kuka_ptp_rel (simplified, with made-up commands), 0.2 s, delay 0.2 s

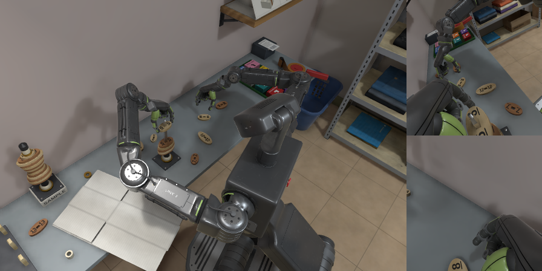R joints 59 93 -64 109 99 -44 20, 433 -389 75, -1 37 -93, 100 0 -1, 35, tips 15 12 124, 15 82 125, 6 43 75, -10 40 66, -22 39 60. L joints 96 7 -71 61 123 -92 -39, 446 -59 223, -25 5 -97, 25 97 -1, 39, tips 15 -10 124, 14 -84 125, 6 -45 63, -10 -43 56, -22 -41 51. Torso joints 293. Base. Camera -46 650 1123, 27 -61 -74, -88 -47 6

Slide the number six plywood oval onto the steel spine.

R: GRIP(35.7)
L: PTP_REL {A1 -2.30, A2 -0.54, A3 -0.44, A4 -1.13, A5 -0.33, A6 -0.30, A7 -0.66}
L: GRIP(23.9)
